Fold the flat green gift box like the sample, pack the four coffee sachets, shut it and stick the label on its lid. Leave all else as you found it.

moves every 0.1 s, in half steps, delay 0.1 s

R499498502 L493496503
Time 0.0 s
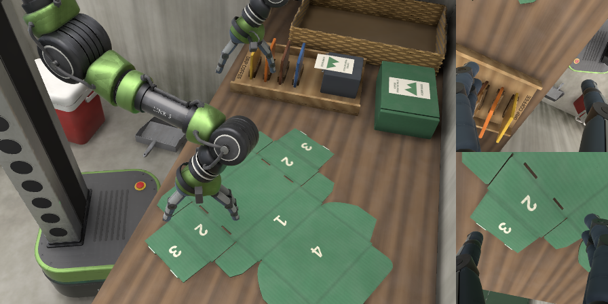C548 R484688379500600500600500509126t500425646i512574647m488574647e427609418 L511674491500600500400500491126t500575645i512426647m488426647e458574518

B500497498
B500491492
R497498501 L494496501 B500481484
B500472476
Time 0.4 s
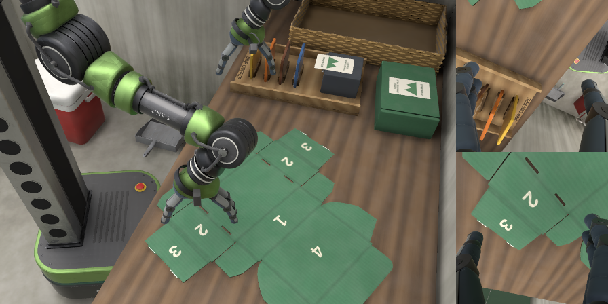C548 R483687376500600500600500508126t500425646i512574647m488574647e427609416 L511674488500600500400500492126t500575645i512426647m488426647e458573516

B500463469
B500456463
B500450459
B499446455
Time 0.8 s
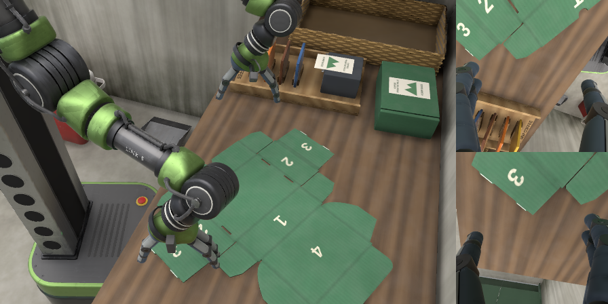C548 R473688348500600500600500498126t500425646i512574647m488574647e421609396 L512674456500600500400500502126t500575645i512426647m488426647e462573493

B499444452
B499443451
B499443452
B499445454
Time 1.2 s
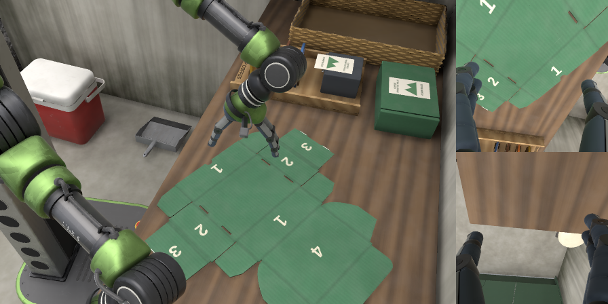C548 R453688310500600500599500484126t500425646i512574647m488574647e409609366 L507674412500600500401500516126t500575645i512426647m488426647e463573456

B499449457
B500455462
B500462467
B500469474
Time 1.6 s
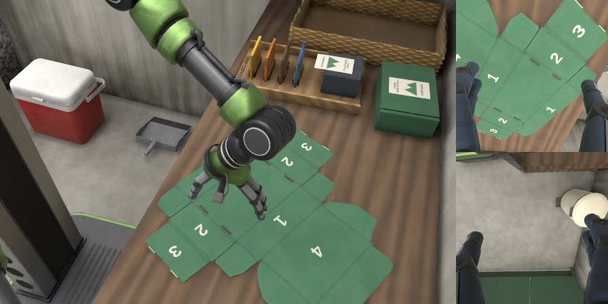C548 R429688277500600501596500471126t500425646i512574647m488574647e391609336 L496674370500600501404500530126t500575645i512426647m488426647e458573416

B500478481
B500487489
hold
hold
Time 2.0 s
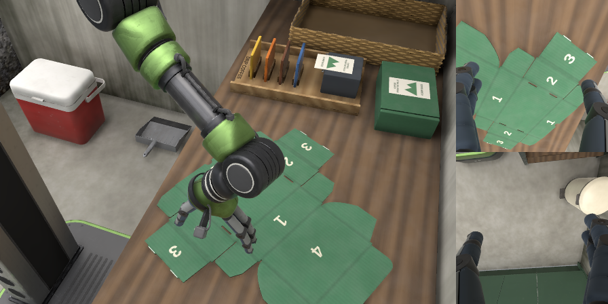C548 R421688269500600501594500467126t500425646i512574647m488574647e385609329 L492674359500600500406500533126t500575645i512426647m488426647e456573406

hold
hold
hold
hold
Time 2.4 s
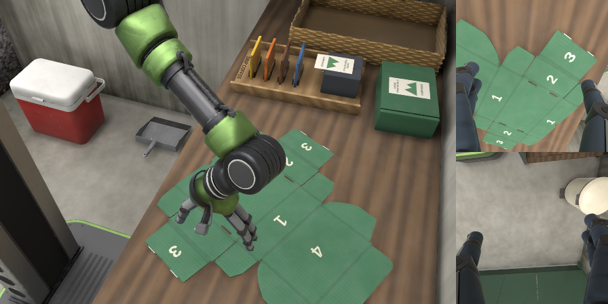C548 R422688270500600500594500467126t500425646i512574647m488574647e386609328 L493674361500600500406500533126t500575645i512426647m488426647e456573406

hold
hold
hold
hold
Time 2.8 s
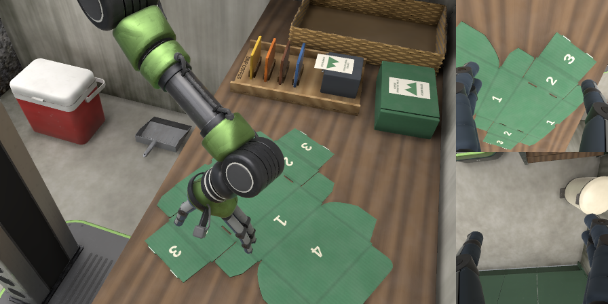C548 R422688269500600500594500467126t500425646i512574647m488574647e386609328 L492674360500600500406500533126t500575645i512426647m488426647e456573406

hold
hold
hold
R513502513499508494500t500501500i500499500m500499500 L503500517494496501500t500499500i500501500m500501500
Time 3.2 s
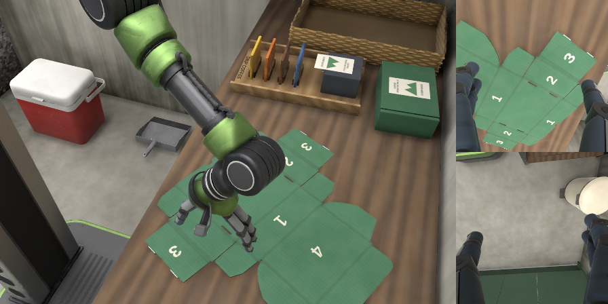C548 R422688269500600500594500467126t500425646i512574647m488574647e386609328 L492674360500600500406500533126t500575645i512426647m488426647e456573406

R527504528497516491500t500508503i500494502m500494502 L511502534489494502500t500492503i500506502m500506502
R538506540496524488500t500503500i500497500m500497500 L515506549486492503500t500497500i500503500m500503500
R550504551496530485500t500504499i500496499m500496499 L521506558483490503500t500496500i500504500m500504500
R559502559497536483500i500498499m500498499 L528508562481486504500i500503499m500503499
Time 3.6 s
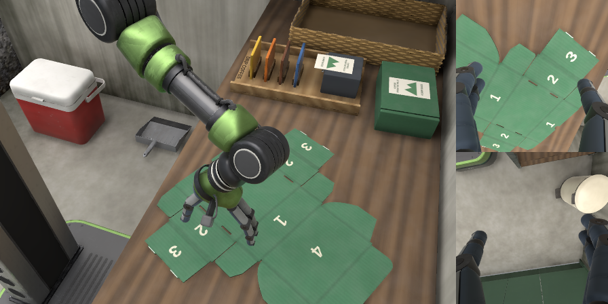C548 R426689273505600498591495458123t500430647i512570648m488570648e385610330 L494675364499600495405500530123t500570647i512430647m488430647e452584414

R564498565498540482500t500503499i500497499m500497499 L534508564479484503500t500497499i500503499m500503499
R567492569499542480500t500504501i500497501m500497501 L537506563477484502500t500497499i500504499m500504499
R566486574502542482500t500513503i500490502m500490502 L539502560478482500500t500496500i500504500m500504500
R565480575503544485500t500503500i500499500m500499500 L544496556480480501500
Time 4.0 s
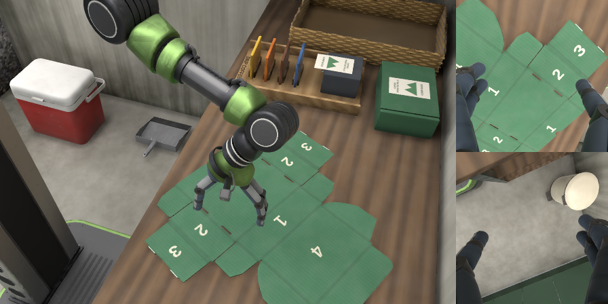C548 R439688285515599494575484436112t500435647i512565647m488565647e383612337 L501676376498598481402502520114t500567646i512435646m488435646e450594428

R564472577505544486500t500510501i500492501m500492501 L553484543487478501500t500489502i500509502m500509502
R563466579505544486500t500496498i500502499m500502499 L559474528493476503500t500498500i500502500m500502500
R563460579506544487500t500503500i500497500m500497500 L561466517498474503500t500492501i500507501m500507501
R562458580508544488500t500495499i500503499m500503499 L559462516499472504500t500504499i500497499m500497499
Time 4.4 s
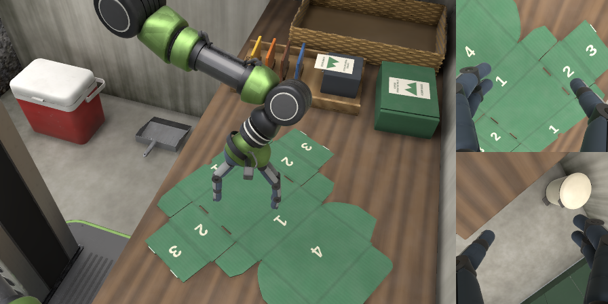C548 R449684296520598492558481421104t500440647i512561648m488561648e382613341 L510674381500597475400502508104t500561647i512440647m488440647e453593432

R562454580509544490500t500497499 L554462524498472503500
R560452582511544491500 L550464536493474503500
R561448585511544491500 L546468546489474502500
R561448585511544491500 L545470552487476501500
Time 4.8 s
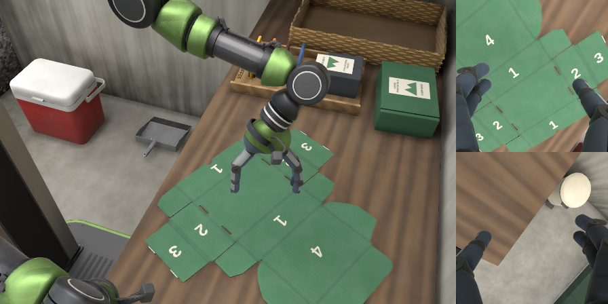C548 R460676310523597491534483408109t500437646i512563647m488563647e380614345 L519668385502596473400499492108t500564646i512438647m488438647e459589434

R558448585511544491500 L544470556487476501500i500499500m500499500
R558448582511546491500 L543468558486476500500
R558450582512546489500 L544468556486476500500
R557450580512544489500 L546466553487476501500
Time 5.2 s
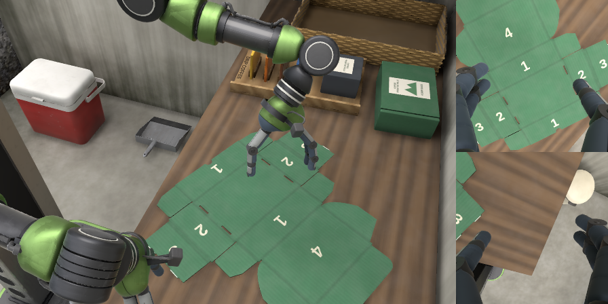C548 R472667325526596489504488401109t500436645i512563647m488563647e379615350 L528662395506593465403497476110t500564646i512437647m488437647e461591443

R557450580512544489500 L550460548489474502500
R556450579512544489500 L552456540491474503500
R556450579512544489500 L553454536492472504500
R556450579512542489500 L554452534494474506500
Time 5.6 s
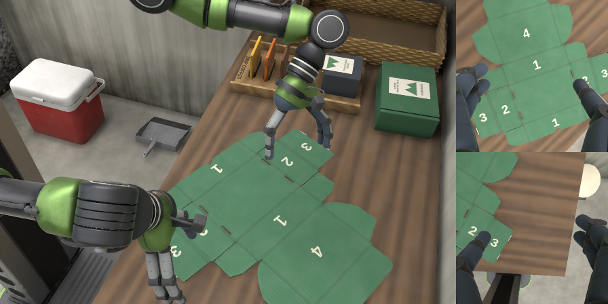C548 R482658339529595489478495403109t500436645i512563647m488563647e380615352 L538655402510591461408493462110t500564646i512437647m488437647e465588448

R556448579513542487500 L550452536494474506500
R554448580513542487500 L546452543492474504500
R553446579513544487500 L539454550489474502500
R553446579515544488500 L536456558488474499500
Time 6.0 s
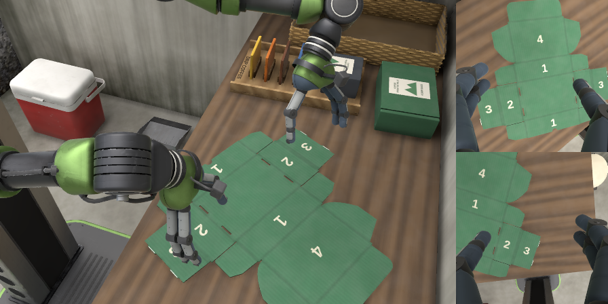C548 R492650352532594488454504411109t500436645i512563647m488563647e382614355 L546648409513590458415489449110t500564646i512437647m488437647e469585452

R553446579516542487500 L535456555488476499500
R551448578516540487500 L537456549488476499500
R536462558512530489500 L528466533493482500500
R519476532 L515480517
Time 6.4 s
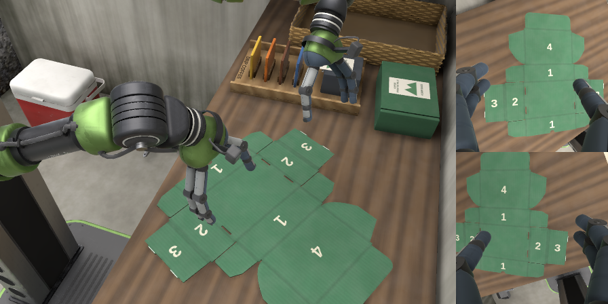C548 R501641365535593488436515425110t500436645i512563647m488563647e386613357 L553641418519587455423485438110t500564646i512437647m488437647e469585458

hold
L498496499
L497498498500500500500
R497500498 L497498498
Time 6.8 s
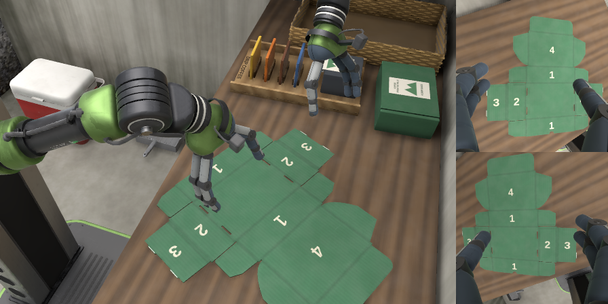C548 R502640366536593488434516427110t500436645i512563647m488563647e386613358 L554640418520587455424485437110t500564646i512437647m488437647e470584458

hold
hold
hold
hold
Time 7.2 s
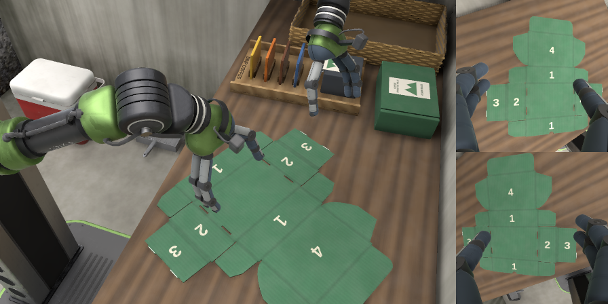C548 R502641366536593488434516427110t500436645i512563647m488563647e386613358 L554640418520587455424485437110t500564646i512437647m488437647e470584458

R495498497 L492496497
hold
R495498497
L496496499
hold
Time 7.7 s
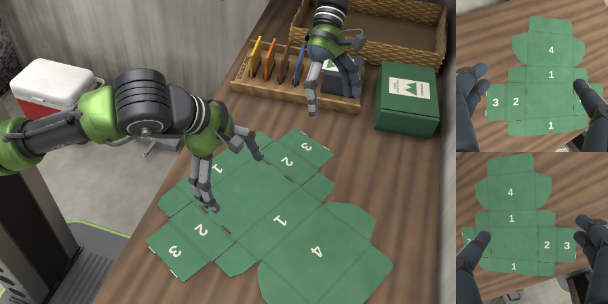C548 R502640366536593488434516427110t500436645i512563647m488563647e386613358 L553640418520587455424485437110t500564646i512437647m488437647e469585458

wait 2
R496506499e504506501 L496504499e503502499
R496516499e504516501 L496514499e503514499
R496530499e504530501 L496528499e503526499
R498540499e504542501 L497540498e506536499
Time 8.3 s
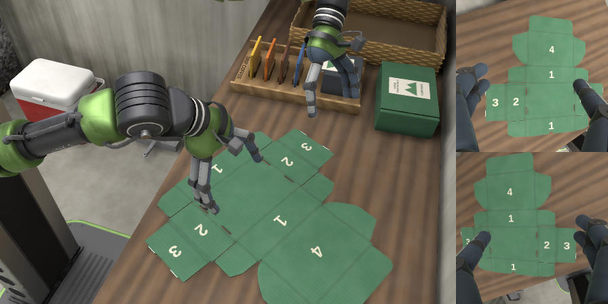C548 R502642366536593488434516427110t500436645i512563647m488563647e386614358 L553642418520587455424485437110t500564646i512437647m488437647e469586458

R498552499e504548501 L498552499e506542499
R498564499e503552499 L498562499e507546500
R498562499e503554499 L498560499e506548499
R497560498e503554499 L496558499e504550501
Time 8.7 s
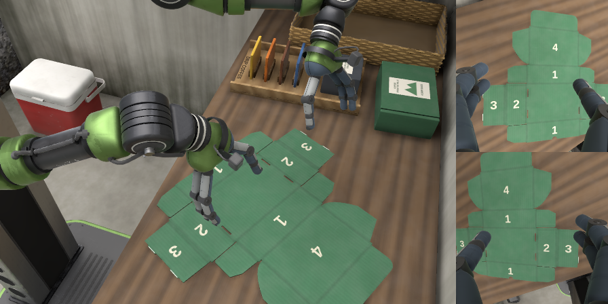C548 R502652366536593488434516427110t500436645i512563647m488563647e386622358 L553651418520587455424485437110t500564646i512437647m488437647e470593458

R496554499e504554501 L496554499e503550499
R496554499e504554501 L496554499e503550499
R497552501e504554501 L496552499e504550501
R498550499e506552499 L496550499e503550499
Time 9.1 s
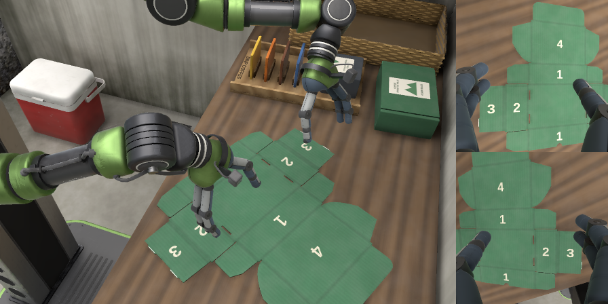C548 R502663366536593488434516427110t500436645i512563647m488563647e385634358 L553662418520587455424485437110t500564646i512437647m488437647e470605458

R498550499e504552501 L497550498e503548499
R498550499e504552501 L497548498e503548499
R498550499e504552501 L497550498e506548499
R496550499e504552501 L497550501e504548501
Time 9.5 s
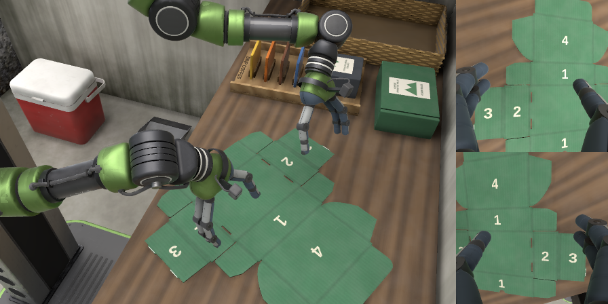C548 R502672366536593488434516427110t500436645i512563647m488563647e385643358 L553671418520587455424485437110t500564646i512437647m488437647e470614458

R496552499e504552501 L497550501e504548501
R496552499e504552501 L497548501e503550499
R498552499e504552501 L496550499e503550499
R498550499e504552501 L497550498e503550499
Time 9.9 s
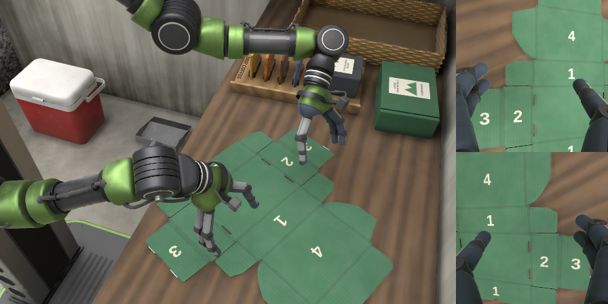C548 R502681366536593488434516427110t500436645i512563647m488563647e385652358 L553680418520587455424485437110t500564646i512437647m488437647e470623458

R498552499e504552501 L497552498e506548499
R498552499e504552501 L497550498e506548499
R498550499e504552501 L497548501e503548499
R497540501e507552500 L497540501e503550499
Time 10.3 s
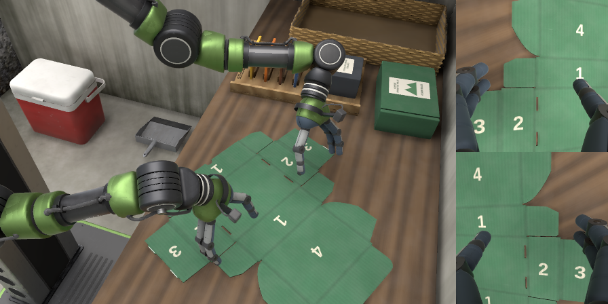C548 R502689366536593488434516427110t500436645i512563647m488563647e385659358 L553688418520587455424485437110t500564646i512437647m488437647e470630458

R497528501e507542500 L497528501e503542499
R497516501 L496516499
R498506499
L497500498
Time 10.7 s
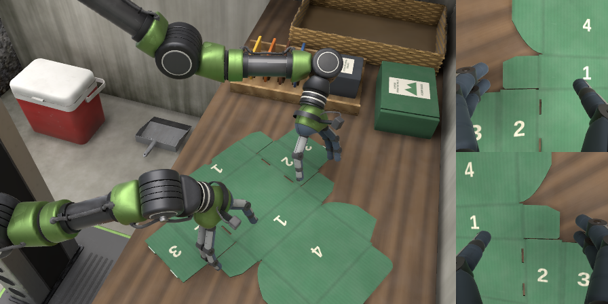C548 R502693366536593488434516427110t500436645i512563647m488563647e386666358 L553693418520587455424485437110t500564646i512437647m488437647e469638458

hold
hold
hold
R499530502500502500500 L498530496
